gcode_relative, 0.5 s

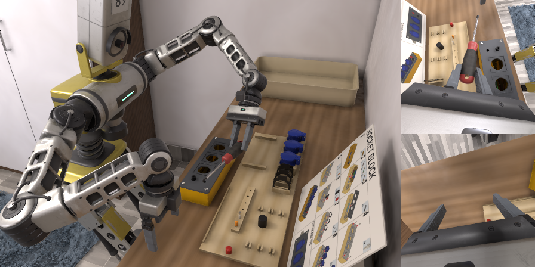R 378 -331 102, 0 0 -100, 2 100 0, 110. L 479 -1 151, -6 -65 -76, -92 33 -20, 32. Base. Camera 675 -836 707, -31 80 -51, 94 34 -4

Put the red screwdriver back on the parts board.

T2 G91 G1 X5.3 Y-37.2 Z-57.7 A2.7 B9.8 C15.5 S0.0
